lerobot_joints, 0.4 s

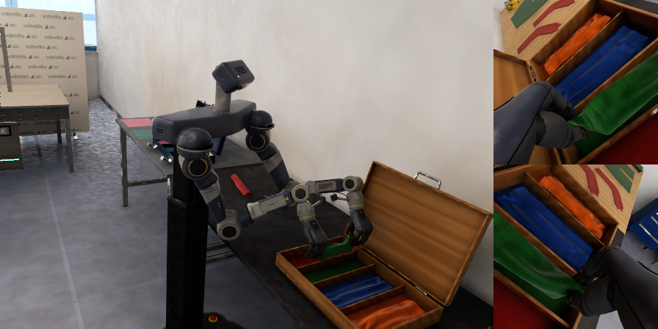R joints -51 32 15 87 -33 -96 47, 478 34 979, -9 6 -99, 94 -34 -10, 1, tips 12 35 125, 21 50 125, 4 52 126, -12 47 122, -27 49 109. L joints 26 39 -26 78 34 -87 -28, 569 213 979, -11 4 -99, -83 55 11, 0, tips 20 -36 126, 21 -52 126, 3 -48 125, -12 -47 122, -27 -48 109. Torso joints 687. Base. Camera 919 -1212 1799, -49 80 -35, 83 55 8
{"right_j1.pos": -50.7, "right_j2.pos": 31.9, "right_j3.pos": 14.9, "right_j4.pos": 86.7, "right_j5.pos": -32.8, "right_j6.pos": -96.1, "right_j7.pos": 47.4, "right_grip.pos": 1, "right_thumb_x.pos": 11.6, "right_thumb_y.pos": 35.0, "right_thumb_z.pos": 124.9, "right_index_x.pos": 21.1, "right_index_y.pos": 49.8, "right_index_z.pos": 125.4, "right_middle_x.pos": 3.8, "right_middle_y.pos": 51.8, "right_middle_z.pos": 126.1, "right_ring_x.pos": -12.2, "right_ring_y.pos": 47.1, "right_ring_z.pos": 121.7, "right_little_x.pos": -27.1, "right_little_y.pos": 48.7, "right_little_z.pos": 109.4, "left_j1.pos": 25.9, "left_j2.pos": 39.1, "left_j3.pos": -26.1, "left_j4.pos": 78.2, "left_j5.pos": 34.3, "left_j6.pos": -87.1, "left_j7.pos": -28.3, "left_grip.pos": 0, "left_thumb_x.pos": 19.6, "left_thumb_y.pos": -35.8, "left_thumb_z.pos": 126.0, "left_index_x.pos": 20.6, "left_index_y.pos": -52.4, "left_index_z.pos": 126.2, "left_middle_x.pos": 3.0, "left_middle_y.pos": -47.9, "left_middle_z.pos": 125.4, "left_ring_x.pos": -12.2, "left_ring_y.pos": -47.0, "left_ring_z.pos": 121.7, "left_little_x.pos": -27.1, "left_little_y.pos": -48.4, "left_little_z.pos": 109.4, "t1.pos": 686.6, "forward.pos": 0.0, "left.pos": 0.0, "turn_left.pos": 0.0}

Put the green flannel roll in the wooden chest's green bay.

{"right_j1.pos": -50.2, "right_j2.pos": 33.1, "right_j3.pos": 17.0, "right_j4.pos": 81.1, "right_j5.pos": -29.7, "right_j6.pos": -94.5, "right_j7.pos": 50.3, "right_grip.pos": 0, "right_thumb_x.pos": 17.6, "right_thumb_y.pos": 62.1, "right_thumb_z.pos": 114.4, "right_index_x.pos": 19.5, "right_index_y.pos": 35.8, "right_index_z.pos": 119.4, "right_middle_x.pos": 4.5, "right_middle_y.pos": 44.3, "right_middle_z.pos": 122.1, "right_ring_x.pos": -12.2, "right_ring_y.pos": 47.3, "right_ring_z.pos": 121.7, "right_little_x.pos": -27.1, "right_little_y.pos": 49.4, "right_little_z.pos": 109.4, "left_j1.pos": 24.4, "left_j2.pos": 41.9, "left_j3.pos": -27.0, "left_j4.pos": 69.6, "left_j5.pos": 34.3, "left_j6.pos": -86.2, "left_j7.pos": -31.5, "left_grip.pos": 0, "left_thumb_x.pos": 17.7, "left_thumb_y.pos": -64.5, "left_thumb_z.pos": 114.4, "left_index_x.pos": 19.5, "left_index_y.pos": -35.3, "left_index_z.pos": 119.5, "left_middle_x.pos": 4.4, "left_middle_y.pos": -41.3, "left_middle_z.pos": 122.1, "left_ring_x.pos": -12.2, "left_ring_y.pos": -47.2, "left_ring_z.pos": 121.7, "left_little_x.pos": -27.5, "left_little_y.pos": -49.2, "left_little_z.pos": 109.4, "t1.pos": 686.7, "forward.pos": 0.0, "left.pos": 0.0, "turn_left.pos": 0.0}
